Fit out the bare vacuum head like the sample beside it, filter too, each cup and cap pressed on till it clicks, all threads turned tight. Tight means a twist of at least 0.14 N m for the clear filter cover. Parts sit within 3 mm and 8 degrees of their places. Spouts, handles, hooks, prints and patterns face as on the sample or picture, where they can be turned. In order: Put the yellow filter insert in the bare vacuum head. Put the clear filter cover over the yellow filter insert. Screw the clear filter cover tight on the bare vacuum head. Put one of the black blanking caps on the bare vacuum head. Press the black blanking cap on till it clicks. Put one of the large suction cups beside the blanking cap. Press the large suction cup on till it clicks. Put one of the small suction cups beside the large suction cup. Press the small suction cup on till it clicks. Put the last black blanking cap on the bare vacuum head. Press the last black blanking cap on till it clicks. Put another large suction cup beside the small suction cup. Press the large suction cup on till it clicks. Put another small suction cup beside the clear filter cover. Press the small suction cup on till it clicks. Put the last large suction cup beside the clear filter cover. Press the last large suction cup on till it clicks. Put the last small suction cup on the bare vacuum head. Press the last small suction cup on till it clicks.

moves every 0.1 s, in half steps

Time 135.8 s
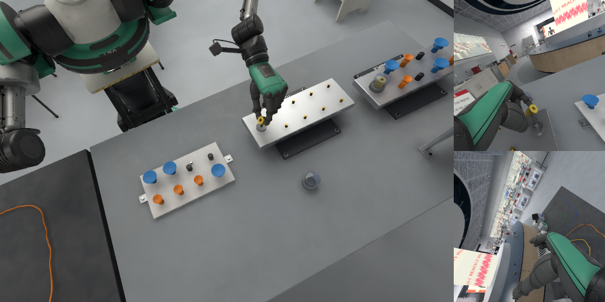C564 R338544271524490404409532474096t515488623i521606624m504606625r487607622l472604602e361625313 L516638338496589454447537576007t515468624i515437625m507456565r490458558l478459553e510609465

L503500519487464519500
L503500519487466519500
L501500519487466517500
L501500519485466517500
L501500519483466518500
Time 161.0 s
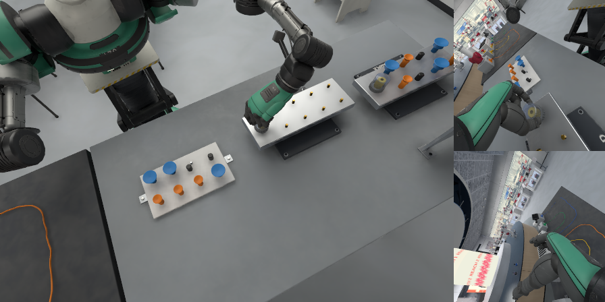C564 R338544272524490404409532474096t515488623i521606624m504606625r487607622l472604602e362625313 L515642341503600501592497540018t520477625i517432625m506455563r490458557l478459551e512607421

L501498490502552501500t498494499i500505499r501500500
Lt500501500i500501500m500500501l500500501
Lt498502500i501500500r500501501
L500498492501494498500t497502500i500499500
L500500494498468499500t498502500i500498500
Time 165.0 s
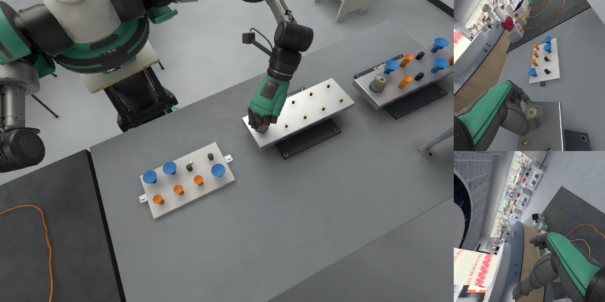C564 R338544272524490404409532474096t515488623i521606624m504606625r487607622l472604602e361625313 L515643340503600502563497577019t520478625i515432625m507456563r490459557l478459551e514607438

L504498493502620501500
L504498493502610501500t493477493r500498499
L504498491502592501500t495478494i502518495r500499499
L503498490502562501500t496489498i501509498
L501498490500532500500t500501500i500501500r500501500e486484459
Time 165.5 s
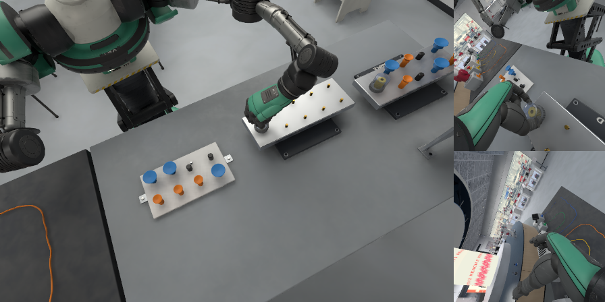C564 R338544272524490404409532474096t515488623i521606624m504606625r487607622l472604602e362625313 L515642340503600501599497515019t522478625i516431625m507455563r490458556l478459551e510606415

Li500499500e494488484
L500498492501500498500t497502500
L499500496501480498500t498502500i500499500
L500498500498452500500t498503500i500497500
L501498502496420499500t495505500i499493500m500501505r500500503l500500502
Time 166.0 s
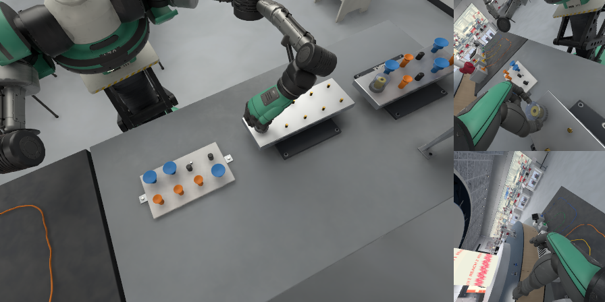C564 R338544271524490404409532474096t515488623i521606624m504606625r487607622l472604602e361625313 L515642339503600501595497531026t521483625i516428625m507455563r490459556l478459551e510606417

L501500502496398499500t493504499i499493500m500502507r500501504l500501503
L500498502496386501500t495502500m500501509r500501507l501503504e519498612
L498498501496382501500l501502505
L498498501494384500500t499499500i500499500m500500504r500500504l500500503
L498500499494388500500r500500502l500500503
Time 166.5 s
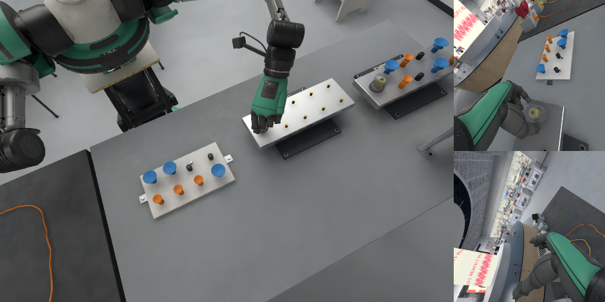C564 R338544271524490404409532474096t515488623i521606624m504606625r487607622l472604602e361625313 L515643339503600501528498596031t515486625i515422625m507457573r490460564l478461557e514606441

L498498499494392500500m500500502r500500502
L498498499496392501500
L500498500496392499500l500500501e501486490
L501500498496388499500
L501500498496384499500
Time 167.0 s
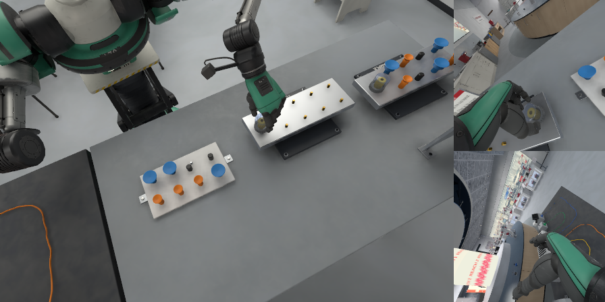C564 R338544271524490404409532474096t515488623i521606624m504606625r487607622l472604602e361625313 L515642339503600501439501579031t515485624i515422625m507457574r490460566l478461559e514603444

L501500498496380499500
L500498500496386499500t500496500i500504500e491488407
L500500500498404499500t500495500i500505500
L499498502500430500500t500495500i500505500
L499502502502462501500t500496500i500505500
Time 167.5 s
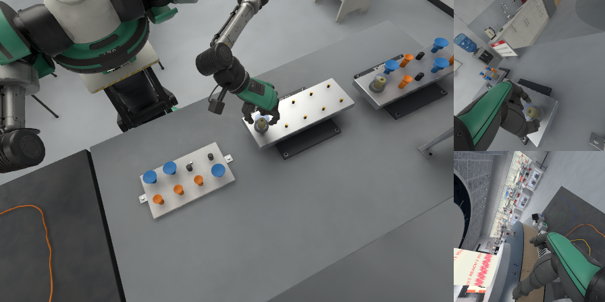C564 R338544271524490404409532474096t515488623i521606624m504606625r487607622l472604602e361625313 L515642339503600500401503511024t515480624i515427625m507457574r490460566l478461559e512602425

Lt500496500i500505500
Lt500496500i500499500
Lt500496500i500499500
Lt499500500i500502500
L499500502502520501500t500494499i500509499m500500499r500500499l501500499
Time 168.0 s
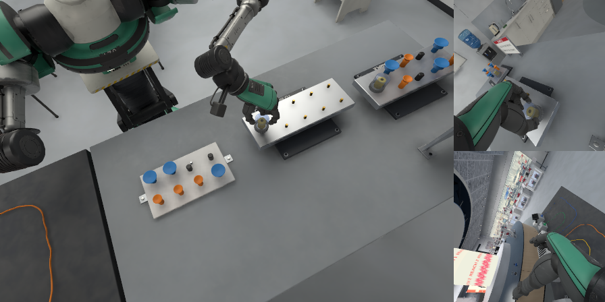C564 R338544271524490404409532474096t515488623i521606624m504606625r487607622l472604602e361625313 L515642339503600500400503509020t515477625i515427626m507457574r490460566l478461559e512602423

L499500502502548501500t500491498i501512498m500500497r500500497l501500497
L499500502502578501500
L499500502502600501500t500488497i502513497m500500497r500500497l501500497e510502587
L499500502504614499500t501486497i502514497m500500497r500500497l501499498
L499498502504618499500t501483496i502515496m500500497l501499498
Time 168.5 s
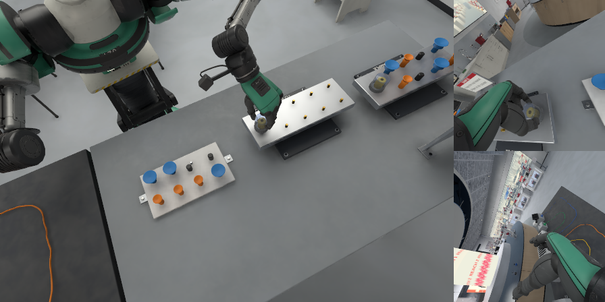C564 R338544272524490404409532474096t515488623i521606624m504606625r487607622l472604602e361625313 L515643339503600502435501576018t516477624i515431625m507457570r490460561l479460555e514603439

L502498501502616501500t500480495i502517495m500500497r500500497l500500498
L504498499501612502500t500478494i502519495m500500497l500500498
L504498499501610502500t500476493i502519494m500500497r500499497l500500498
L505498497502610501500m500500497l500499498e501504480
L505498497502614501500t498477494i503518495m500500497
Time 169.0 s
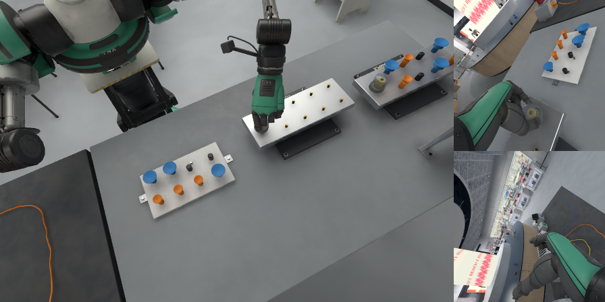C564 R337544272524490404409532474096t515488623i521606624m504606625r487607622l472604602e361625313 L515643340504600502525497597018t519478625i515432625m507457565r490459558l479460552e514605445

L505498495502616501500t497477493m500499498r499499498
L505498495501618502500
L504498493503618503500t495476493m500499499r500499499l500499499e485502389
L504498493504612501500e478492385
L502498492502596501500r500498499e474490394
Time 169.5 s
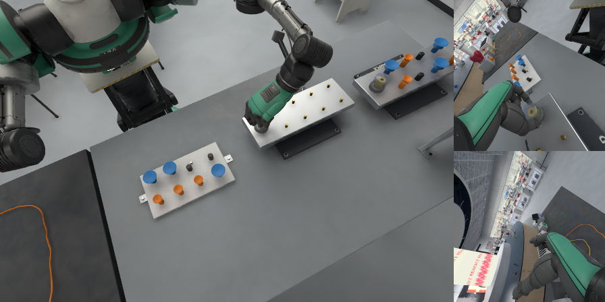C564 R338544272524490404409532474096t515488623i521606624m504606625r487607622l472604602e361625313 L515643341503600501594497534019t520477625i516432625m507455563r490458556l478458551e512606424

L501498490502570501500t496487497i501510497r500499500e474492419
L501498490502538501500t500499500i500501500r500501500e482490452
Lt500501500i500499500
Lt498502500
L500498494500486500500t497502500i500499500
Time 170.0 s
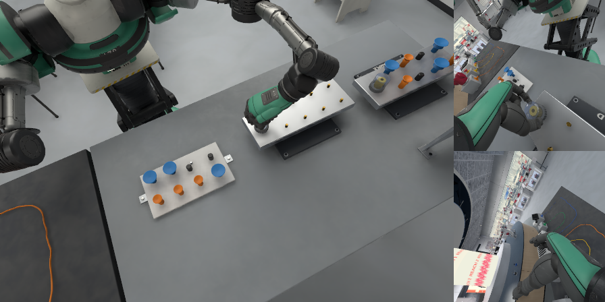C564 R338544271524490404409532474096t515488623i521606624m504606625r487607622l472604602e361625313 L515643339503600501599497511023t523480625i517430625m507455563r490459556l478458551e509605413

L499498498498456500500t498502500i500498500
L500498502498426500500t496505500i499493500m500501504r500500503l500502503
L499498504496402499500t495505499m500502507r500501503
L500498502496388499500t495503499i499495500m500501508r500501507l500502506e520500613
L498498501494382499500t497500500m499500506
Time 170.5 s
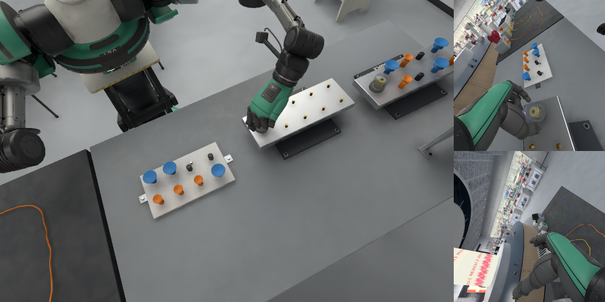C564 R338544272524490404409532474096t515488623i521606624m504606625r487607622l472604602e361625313 L515643339504600502566496575031t516486624i516423625m507457570r490460561l478461556e514606432

L498498499494382500500m499499504
L498498499494386500500m500500503r500500502l501500502
L498498499494392500500m500500502r500500502l501500502
L498498499494394500500e498488522
L498500499496392501500r500500502
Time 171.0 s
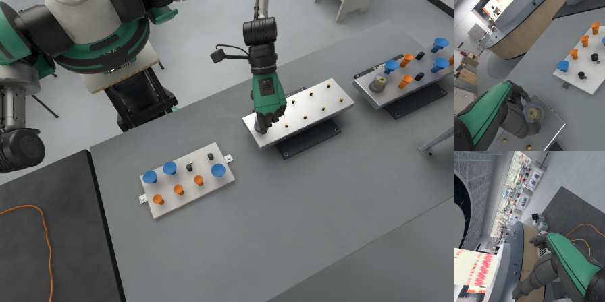C564 R338544271524490404409532474096t515488623i521606624m504606625r487607622l472604602e361625313 L515642339503600501477500597031t515485625i515422625m506457574r490460565l479461559e514604447

L500498500496388501500l500500501
L501500498496384499500e501490440
L501498498496382499500
L501498498496384499500t500497500i500503500
L500500500498400499500t500495500i500505500e488492410
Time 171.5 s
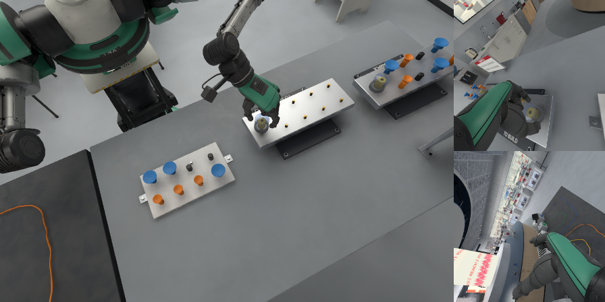C564 R338544271524490404409532474096t515488623i521606624m504606625r487607622l472604602e361625313 L515642339503600500410503544030t515485625i515423625m506457574r490460566l479461560e514602433

L500500500500424500500t500495500
L499500502502456499500t500495500i500505500
Lt500495500i500505500
Lt500495500
Lt499495500i499500500
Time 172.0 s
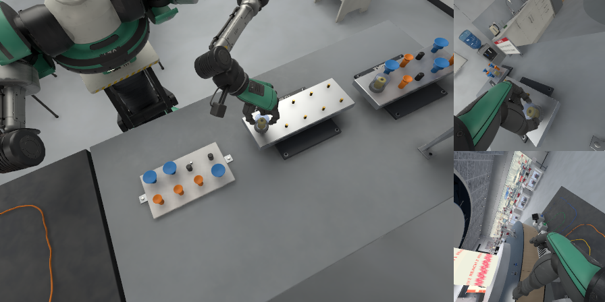C564 R338544271524490404409532474096t515488623i521606624m504606625r487607622l472604602e361625313 L515642339504600501401503509020t516477625i516428626m506457574r490460566l479461560e512601423

Lt499499500i499501500
L500500500500514500500t500492498i500510498m500500499r500500499l500500499
L500500500502542501500t501484495i502519495m500500497r500500497l501500497
L499500502502572501500t502479493i503524493e512500567
L499498502504598501500i503522494m500500497r500500497
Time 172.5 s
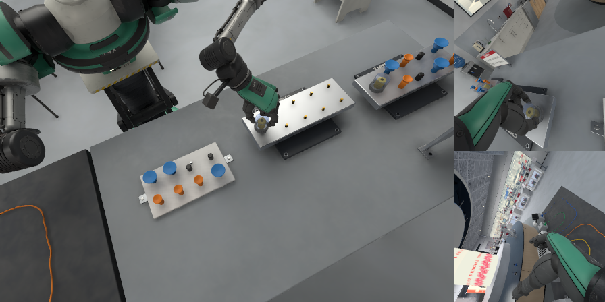C564 R338544271524490404409532474096t515488623i521606624m504606625r487607622l472604602e361625313 L515643339503600501409503542017t516476624i515430625m506457571r491460564l479461557e513602430

L499498502504612501500t501478494m500500497r500500497l501500497
L501498502504618501500m500500497
L501498502502616501500t499478494m500500497r499500497
L504498501501612502500m500500497r499500497l500500498
L504498499501608502500e499502510
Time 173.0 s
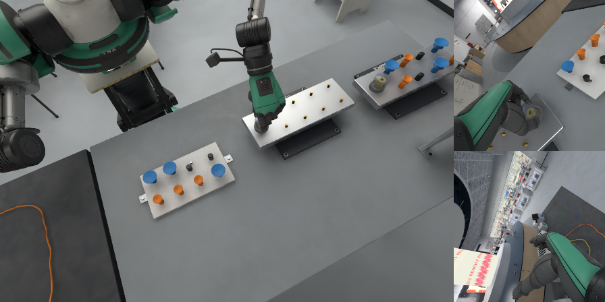C564 R338544272524490404409532474096t515488623i521606624m504606625r487607622l472604602e361625313 L514643340503600502475499597017t517477625i515432625m506457567r490460560l479461554e514604446

L505498497501608502500i503519495m500500497r500499497l500499498
L505498497502608501500
L505498497502612501500t495476493i503517495m500499498l500499499
L505498495504616501500
L505498495504618501500m500499499r500499499l500499499e491500392
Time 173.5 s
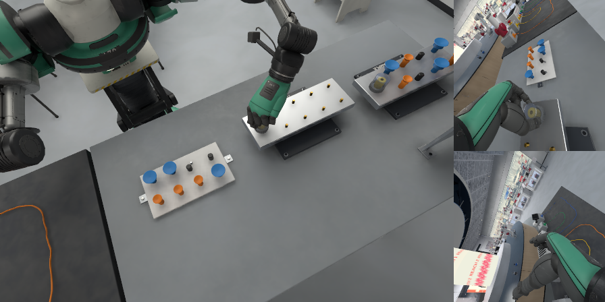C564 R338544272524490404409532474096t515488623i521606624m504606625r487607622l472604602e361625313 L515643340504600501564497577018t520478625i515433625m506456564r490459557l479460552e514606436

L504498493504614501500
L504498491504600501500
L503498490504580501500t494483496i501513497
L501498490502548501500t497496499i500504499
Lt499501500i500501500
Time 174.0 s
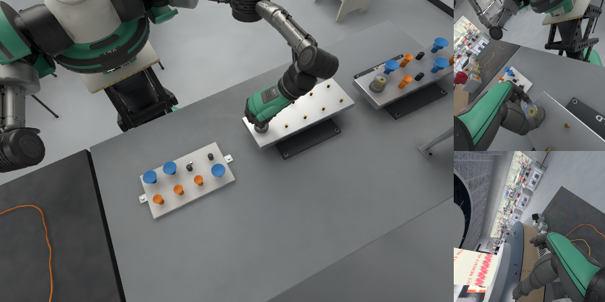C564 R338544272524490404409532474096t515488623i521606624m504606625r487607622l472604602e362625313 L515643340503600501599497512019t521477625i516431625m506455563r490459557l478459551e509605414

Lt498502500i500499500
L500498492501492498500t498502500i500499500
L499498496498466499500t498502500i500498500e513496536
L498498500498436500500t497505500i500494500m500501502r500501502l500501502
L500498502496410499500t494505499i499493500m500501506r500501504l500501504
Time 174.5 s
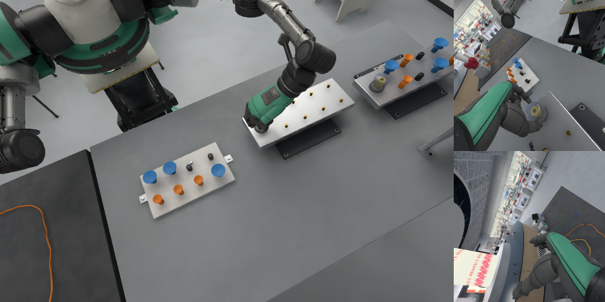C564 R338544271524490404409532474096t515488623i521606624m504606625r487607622l472604602e361625313 L515642339503600501595497532026t520483625i516427625m506456564r490459557l478459551e511605420

L500500502496394499500t494504499m500502507l500501503
L500498502496386501500t496501500m500500506r500500506l501501505e514496605
L498498501496386501500t499499500i500499500m500500505
L498498499494388500500r500500504l500501504
L498500499494390498500t500499500l500500502
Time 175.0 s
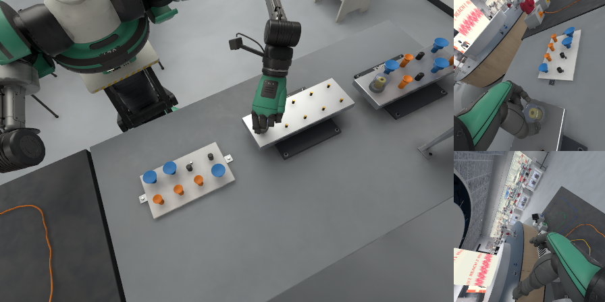C564 R338544271524490404409532474096t515488623i521606624m504606625r487607622l472604602e361625313 L515642339503600501521498598031t515485624i515422625m506457573r490460565l479461559e514604443

L498500499494392500500m500500501r500500502
L498498499496392501500
L500498500496390501500e501484482
L501498498496386499500
L501498498496384499500
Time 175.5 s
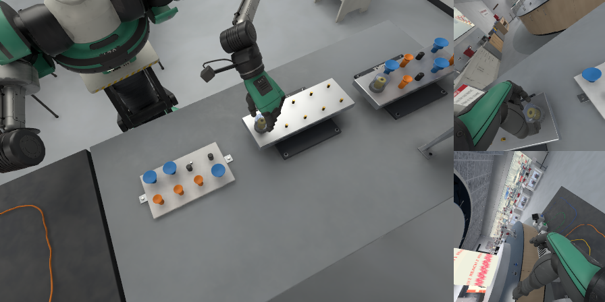C564 R338544271524490404409532474096t515488623i521606624m504606625r487607622l472604602e361625313 L515642339503600500433501574030t515485624i515422625m506457574r491460566l479461559e514602443

L501500498496386499500t500498500i500502500
L500500500498402499500t500495500i500505500
L500500500501424498500e491490432
L499498502502454499500t500495500i500505500
Lt500496500i500505500
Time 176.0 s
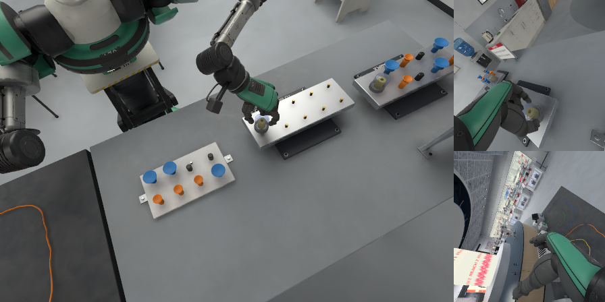C564 R338544271524490404409532474096t515488623i521606624m504606625r487607622l472604602e361625313 L515642339504600501402503519022t515480625i515427626m506457574r491460566l479461559e513600426

Lt500496500i500502500
L499500502500500500500t500496500i500500499
Lt500495500
Lt500497499i500506499
L500500500500512500500t500493498i501511498m500500498r500500497l500500498
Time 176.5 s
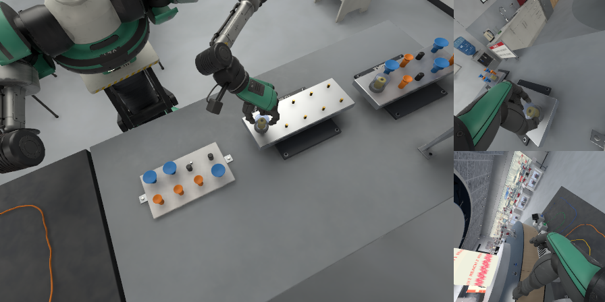C564 R338544271524490404409532474096t515488623i521606624m504606625r487607622l472604602e361625313 L515642339504600501402503519019t516476624i515427625m506457574r491460566l479461559e512600426

L502500501502538501500t500489497i501516497m500500497
L499498502504566501500i501514497m500500497l501500497
L499498502504586501500m500500497r500500497
L499498502502598501500t500486497i502514498m500500497l501499498
L501498502502602501500t500483496i503515497m500500497r499500497l500500498e502506573
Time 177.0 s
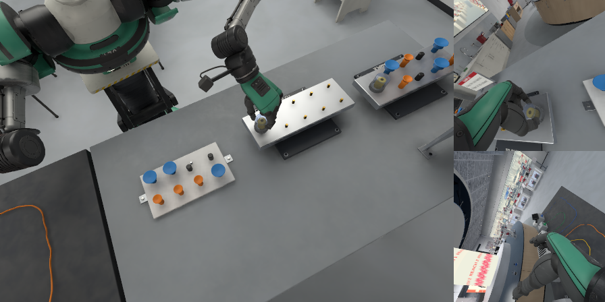C564 R338544271524490404409532474096t515488623i521606624m504606625r487607622l472604602e361625313 L515642339503600501433501574018t517477624i515431625m506457569r491460562l479460555e514602439

L502498501502604501500t500480495i503517496m500500497r499500497l500500498
L502500501502604501500t499478494i502518495m500500497l500500498
L502500499502604501500m500500497r500499497l500499498
L504498499502602501500m500500497l500499498
L505498497502598501500m500499498r500499498
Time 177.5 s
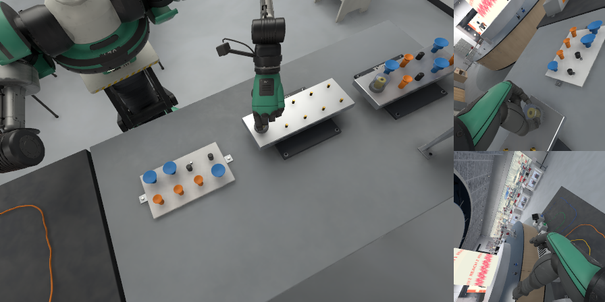C564 R338544272524490404409532474096t515488623i521606624m504606625r487607622l472604602e361625313 L514642340504600501514498599018t519478625i515432625m507457564r490459558l478459552e514604446

L505498495501588502500e501502463
L505498495501574502500t495478494i503517495m500498499r500499499l500499499
L503498495502558501500
L503498495500540500500
L503498495500522500500t493477493r500499499
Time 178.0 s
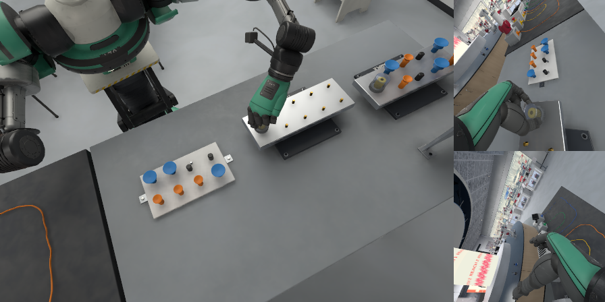C564 R338544272524490404409532474096t515488623i521606624m504606625r487607622l472604602e361625313 L515642340503600501561498579019t520478625i516433625m506455563r490458557l478458551e514605438

hold
hold
hold
L504498493500522500500
L504498493502544501500t492477493
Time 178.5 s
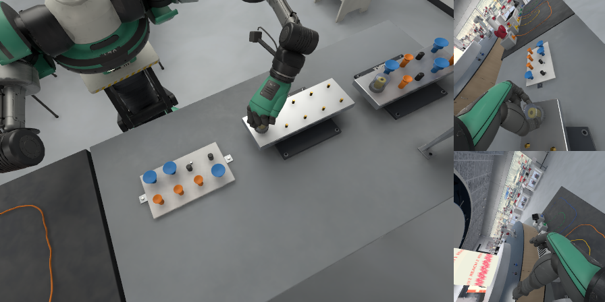C564 R338544272524490404409532474096t515488623i521606624m504606625r487607622l472604602e361625313 L515642340503600501566498575019t520478625i516433625m506455563r490458556l478458551e514605436

L504498493502558501500
L502498492502558499500
L502498492501550498500t490477493
L503498490500540500500e490490452
L503498490500524500500
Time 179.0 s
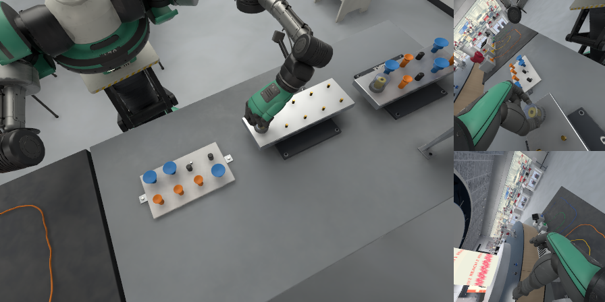C564 R338544272524490404409532474096t515488623i521606624m504606625r487607622l472604602e362625313 L515643340503600500591498541019t522477624i515433625m506455563r490458556l478458551e512606424

Lt487478493i503517495
hold
hold
L500496494t493489498i501509498
L499494498t501500500i499500500
